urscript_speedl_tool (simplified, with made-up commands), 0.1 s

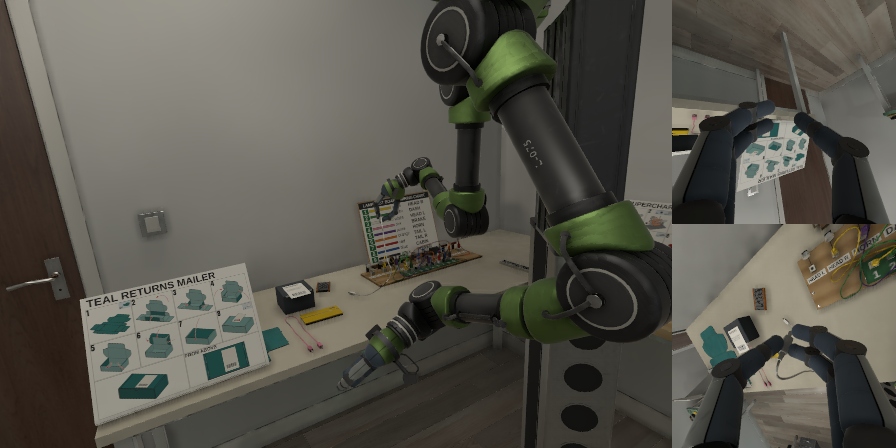R 153 302 1335, -44 89 14, 90 43 5, 5, tips 0 -9 145, 12 17 147, -12 11 145. L -16 482 624, -67 72 17, -47 -24 -85, 21, tips 0 20 145, 12 -18 146, -12 -19 147. Base. Camera 604, -2 23 97, 100 9 0

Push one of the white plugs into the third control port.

right: speedl(in_tool([-0.010, 0.001, -0.011, 0.00, 0.00, 0.00]), a=5)
right: rq_move(255)
right: set_thumb([0.000, 0.000, 0.000])
right: set_index([0.000, 0.000, 0.000])
right: set_middle([0.000, 0.000, 0.000])
left: speedl(in_tool([0.007, 0.006, -0.005, 0.00, 0.00, 0.00]), a=5)
left: rq_move(212)
left: set_thumb([0.000, 0.000, 0.000])
left: set_index([0.000, 0.000, 0.000])
left: set_middle([0.000, 0.000, 0.000])
set_base([0.034, -0.027, -0.14])
